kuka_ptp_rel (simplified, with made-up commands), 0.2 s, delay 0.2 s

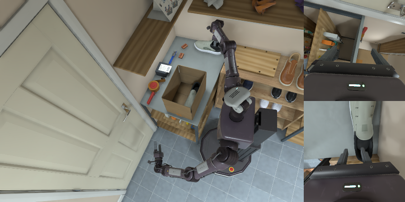R joints -31 115 -40 41 -42 71 -93, 241 -806 975, 2 8 -100, -27 -96 -8, 40. L joints 45 32 -84 34 16 73 -20, 606 177 770, 30 -95 -5, 13 -1 99, 110. Torso joints 689. Base. Camera 199 436 2394, 31 -36 -88, -94 -25 -23

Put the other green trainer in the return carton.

R: PTP_REL {A1 -2.33, A2 -1.95, A3 2.47, A4 0.38, A5 2.26, A6 -2.35, A7 1.82}
L: PTP_REL {A1 -0.02, A2 -0.01, A3 0.03, A4 -0.05, A5 0.00, A6 0.05, A7 0.00}
